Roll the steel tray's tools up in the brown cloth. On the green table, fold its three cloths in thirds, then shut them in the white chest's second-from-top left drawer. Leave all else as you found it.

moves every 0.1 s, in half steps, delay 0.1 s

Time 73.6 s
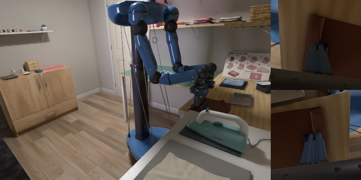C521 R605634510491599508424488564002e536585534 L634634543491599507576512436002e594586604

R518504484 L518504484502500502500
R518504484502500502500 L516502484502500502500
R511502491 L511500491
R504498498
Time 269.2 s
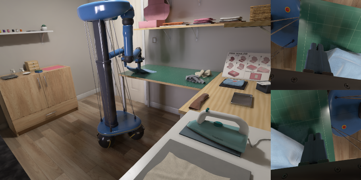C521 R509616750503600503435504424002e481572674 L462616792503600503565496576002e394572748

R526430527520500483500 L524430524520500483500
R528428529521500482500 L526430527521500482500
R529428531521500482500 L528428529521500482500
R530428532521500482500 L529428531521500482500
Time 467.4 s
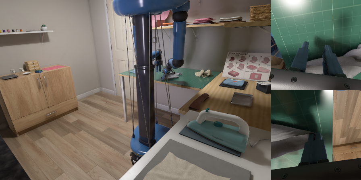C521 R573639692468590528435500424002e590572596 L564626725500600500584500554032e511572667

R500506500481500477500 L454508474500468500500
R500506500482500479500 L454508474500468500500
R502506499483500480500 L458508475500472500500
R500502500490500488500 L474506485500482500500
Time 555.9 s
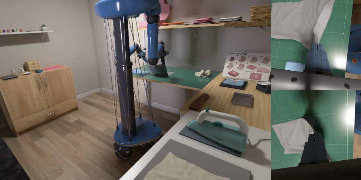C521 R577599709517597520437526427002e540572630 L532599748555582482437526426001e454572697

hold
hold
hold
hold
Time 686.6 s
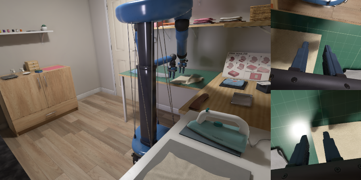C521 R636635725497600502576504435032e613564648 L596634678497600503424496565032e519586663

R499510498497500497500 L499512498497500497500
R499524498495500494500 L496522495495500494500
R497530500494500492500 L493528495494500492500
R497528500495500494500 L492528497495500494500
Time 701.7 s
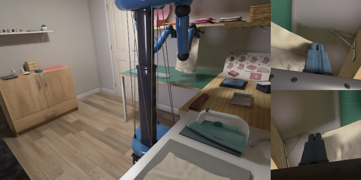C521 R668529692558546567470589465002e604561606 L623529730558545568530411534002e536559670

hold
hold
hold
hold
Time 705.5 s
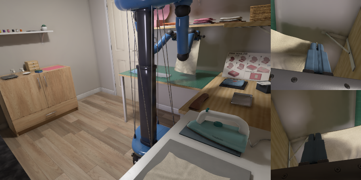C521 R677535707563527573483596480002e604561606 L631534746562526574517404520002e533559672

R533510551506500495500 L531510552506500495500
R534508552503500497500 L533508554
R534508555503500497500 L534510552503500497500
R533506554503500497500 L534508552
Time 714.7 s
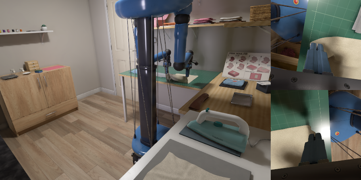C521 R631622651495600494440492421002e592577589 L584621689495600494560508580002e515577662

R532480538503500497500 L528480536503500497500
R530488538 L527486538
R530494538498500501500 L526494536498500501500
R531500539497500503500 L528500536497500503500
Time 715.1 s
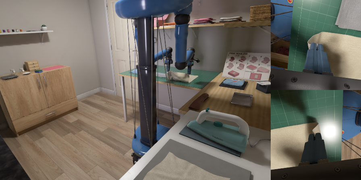C521 R637618658497600495440494421002e597577595 L589618696496600496560506580002e521577665

R532504541497500503500 L530504538497500503500
R534506540497498503500 L530506538497500503500
R532508538495498504500 L528508536495500504500
R528514536495500504500 L526514533495500504500
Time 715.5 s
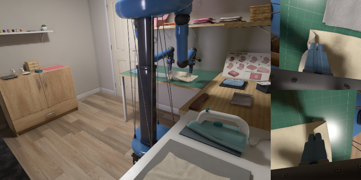C521 R644619667494600493440491420002e604576606 L596619704494600493560509580002e530575671

R527522535494500505500 L523522530494500505500
R527526532494500505500 L522526529493500504500
R526528530493500504500 L523528530493500504500
R524530532493500504500 L522530532494500505500
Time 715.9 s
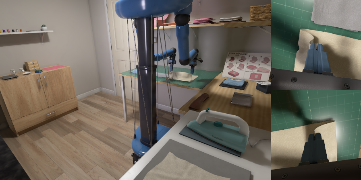C521 R651624674490599488441485421002e611572616 L601623711490599488560515579002e538572677

R524532532494500505500 L522532529494500505500
R525534529494500505500 L521534527494500505500
R523538527494500505500 L519538526494500505500
R521540527494500505500 L519540526493500504500
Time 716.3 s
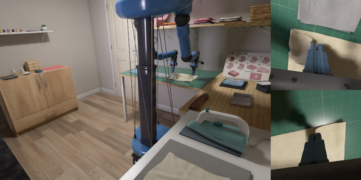C521 R657632682486597482442477422002e620565629 L606632719486597482559523578002e550565686

R518538524494500505500 L517538523493500504500
R512522514 L509522513
hold
L499498498
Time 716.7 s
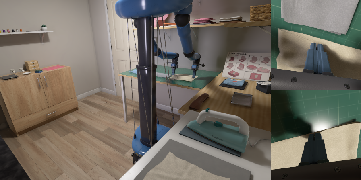C521 R660639686483596478442472423002e626559636 L609639723483596478558528577002e556560691

R497498497
hold
hold
hold
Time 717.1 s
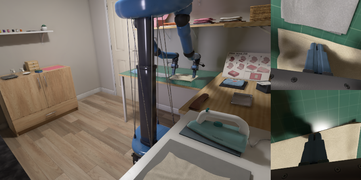C521 R660638686483596479442473423002e626559636 L609638722484596478558527577002e556560691

R501504502502500499500 L497504505
R501506502503502497500 L494508508502500499500
R500508500503502497500 L493508511505500496500
R500508500503500497512 L493506511506502498512
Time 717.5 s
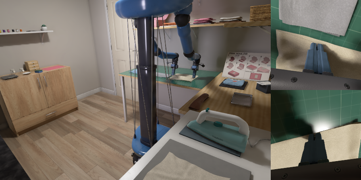C521 R660640687484597480441474423002e625559636 L609640724484596479558526577002e555561691

L495504507
L497502503500500500500
hold
L499500498
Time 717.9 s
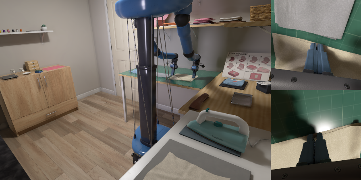C521 R660640687485597481441476423014e625560635 L608640725485597481559524577002e554561691

R500500500
hold
hold
R500498500500500500514 L500500500500500500514
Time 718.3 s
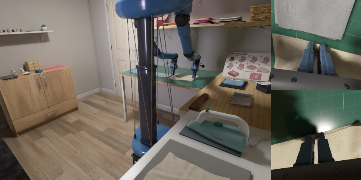C521 R660641687485597481441476423014e625560636 L608640725485597481559524577014e554561691

hold
hold
R499500498
R500500500 L501498502
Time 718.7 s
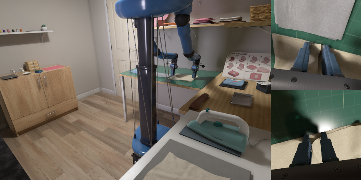C521 R661640687485597481441476423028e625560636 L608640725485597481559524577028e554561691

R509498511505500496500 L509498511505500496500
R517498523509500492500 L517498520510500494500
R521496527511500491500 L519496526512500492500
R521492527511500491500 L521492527511500491500
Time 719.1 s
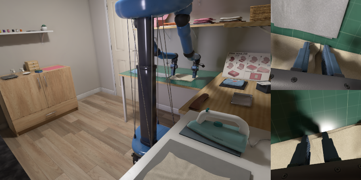C521 R663640690489598485440481422028e626559636 L610640728488598485560519578028e555561692

R521488527515500490500 L521488527514500488500
R521484527518500487500 L521484527518500487500
R521480527518502487500 L522480526518500487500
R522478532520500486503 L526478530518500484503
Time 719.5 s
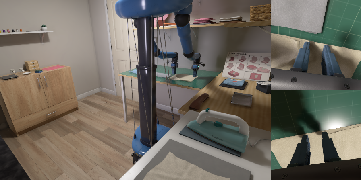C521 R668638696497600496439495421028e624561634 L615637734497600497561505579028e553562690

R527482540521500482500 L534482537521500482500
R529484549524500479504 L539484543526500481504
R531482555527500479500 L543482545527500479500
R530482551526500481500 L542482543526500481500
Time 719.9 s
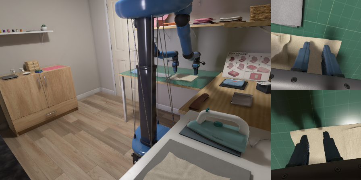C521 R673634704509599511440514421032e623562633 L622634741509599511560486579031e552563689

R519488531517500489500 L526488528517500489500
hold
hold
hold
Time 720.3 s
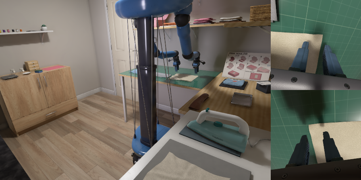C521 R677631711517596523442529424032e622563632 L628631747517596523558471576032e552563689

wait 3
L500498500
R500498500e499514498 Le499514498
Re497522497 Le496522498
Re497526497 Le496526498
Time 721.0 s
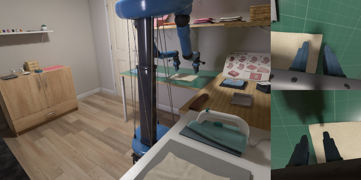C521 R677632711517596523442529424032e622564632 L627631747517596523558471576032e552564689

Re497528497 Le499526498
Re497532497 Le499532498
Re499536498 Le499536498
Re499538498 Le499538498
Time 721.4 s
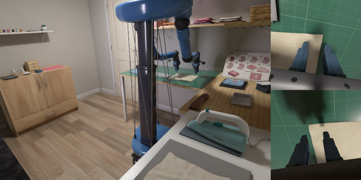C521 R677631711517596523442529424032e622570632 L627631747517596523558471576032e552571688

Re500540500 L500498500e500540500
Re500540500 Le501540502
Re501540502 Le501540502
Re503538503 Le503538503
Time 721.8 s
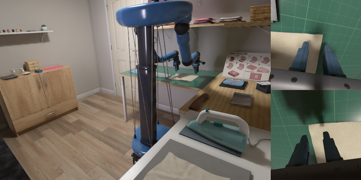C521 R677631711517596523442529424032e621579631 L627631747517596523558471576032e552579688

Re503538503 Le504538502
Re503538503 Le504538502
Re504538505 Le505538503
Re502534506 Le505534503
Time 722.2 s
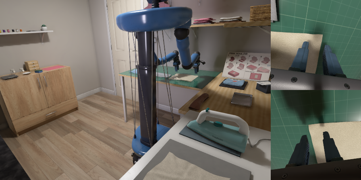C521 R677631711517596523442529424032e622588632 L627631747517596523558471576032e552588689

Re502528506 Le505528503
Re504524505 L500500500e504524502
R500500500e503520503 Le504520502
Re503516503 Le503516503
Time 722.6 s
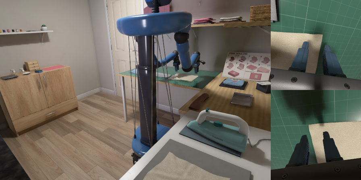C521 R677631711517596523442529424032e623595634 L627631747517596523558471576032e554596690

L500500500
Re500508500 Le500508500
hold
hold
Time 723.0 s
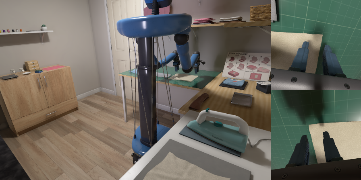C521 R677631711517596523442529424032e623597634 L627631747517596523558471576032e554597690

hold
hold
R506512508488500508500 L506512508488500508500
R513524515477500517500 L513524515477500517500
R515526521473500521500 L515526521473500521500
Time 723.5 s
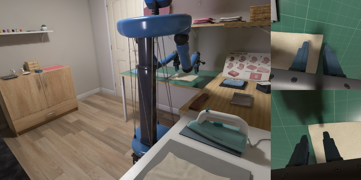C521 R678633712514597518441522423032e627592640 L628633748513598518559478577032e559593695

R513524518474500519500 L513524518474500519500
R508510509485500513500 L506512510485500513500
R500500500
hold
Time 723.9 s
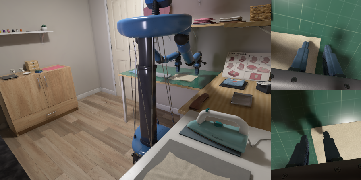C521 R680637716502600503439503421032e633582648 L631637752502600503561497579032e566583702

hold
hold
hold
R501504502 L501502502
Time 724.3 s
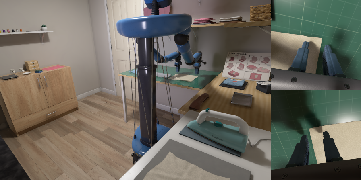C521 R680637715502600503439503421032e633582648 L630637751502600503561497579032e566583702

R501502502 L501502502
hold
hold
hold
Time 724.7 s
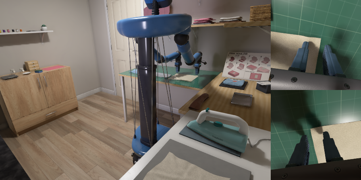C521 R680637715502600503439503421032e633581648 L631637752502600503561497579032e566583702

hold
R500516500493500504500 L500516500493500504500
R500530500488500508500 L498530501488500508500
R500526500492500506500 L500526503492500506500
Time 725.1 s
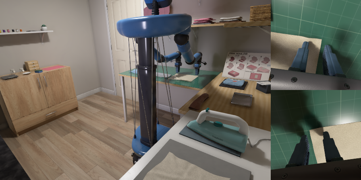C521 R680640715500600499439499421032e634580649 L631639752500600500561501579032e567582703

R500518500 L500518500
R500512500 L499512498
R499510498 L497510497
L499506498
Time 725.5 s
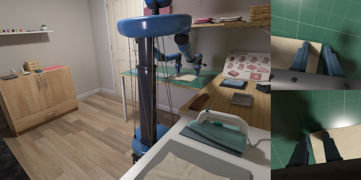C521 R680644715498600497439496421032e636576652 L631644752498600497561504579032e569578705

L500506500
L500506500
hold
R499506498500500500495 L500506500500500500494
hold
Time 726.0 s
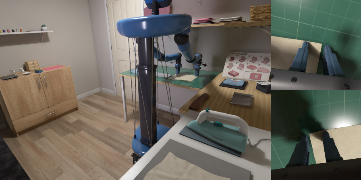C521 R680644715498600498439497421032e636575652 L631644752498600497561503579032e569578705

hold
hold
hold
hold
R501506502500500500495 L501506502500500500495
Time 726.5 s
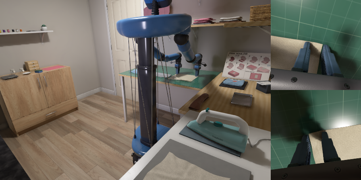C521 R680644715498600497439497421027e636576652 L630644752498600497561504579027e569578705

hold
R501508502500500500497 L501506502
hold
hold
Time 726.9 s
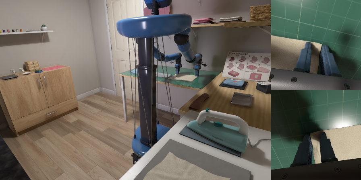C521 R680644715498600497439496421021e636575652 L630644752497600497561504579022e569578705

R501506502500500500495 L501506502500500500494
hold
hold
hold
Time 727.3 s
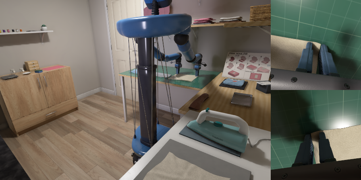C521 R680644715497600497439496421017e636575652 L631644752497600497561504579018e569578705

R501508502502500499491 L500506500500500500491
R501508502502500499491 L500506500500500500491
L497508500500500500495
L497508500500500500495
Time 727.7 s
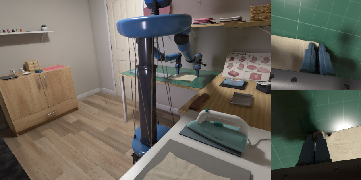C521 R680644715498600497439497421009e636575652 L631643752498600498561503579010e569578705

L499508498498500501495
hold
hold
hold
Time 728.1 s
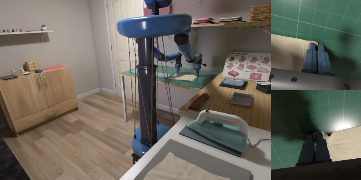C521 R680644715498600497439497421008e636575652 L631643752498600497561503579006e569577705

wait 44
R500504500 L496508498500500500500
R500500500 L496504498
R500498500502500499500 L496502498503500500500
R499494498503500497500 L496498498503500500490
